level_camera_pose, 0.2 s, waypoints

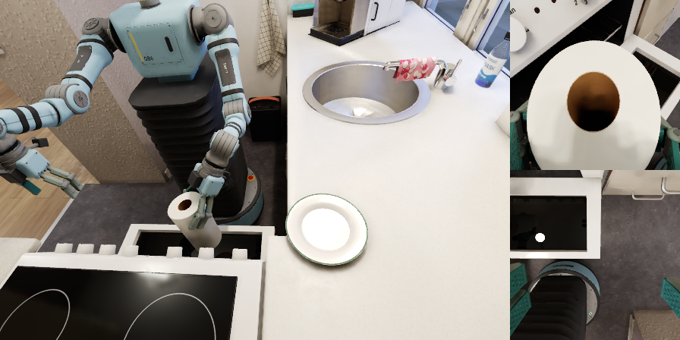R -621 481 417, 0 100 0, -100 0 9, 120. L -260 575 379, -56 72 -41, -60 -1 80, 81. Camera 1419, -9 73 67, 99 12 0
R345620354500600500400500509120 L435644345444572459440499580081

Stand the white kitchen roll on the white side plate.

L445620344443571459441499581075
